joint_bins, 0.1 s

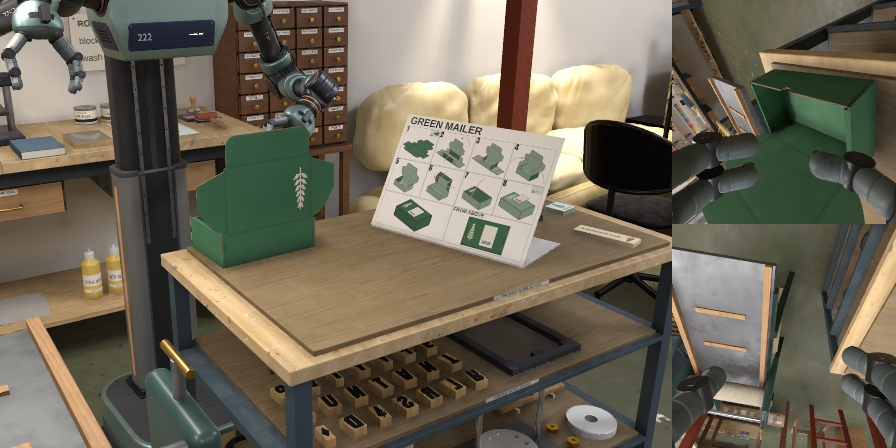R joints 25 66 125 66 -107 -68, 470 -414 430, 40 -8 -91, -10 99 -14, 88, tips 0 -53 145, 12 52 147, -12 52 147. L joints -21 30 124 74 -67 -92, 367 140 195, 27 -77 -58, 32 64 -69, 34, tips 0 26 129, 12 -25 130, -12 -25 130. Torso joints 911. Base. Camera 1871 -787 636, -76 56 -33, 59 81 0

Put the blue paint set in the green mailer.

127 131 128 130 131 129 178 128 128 128 128 128 128 128 128 128 128 128 129 128 128 128 69 128 128 128 128 128 128 128 128 128 128 131 139 130
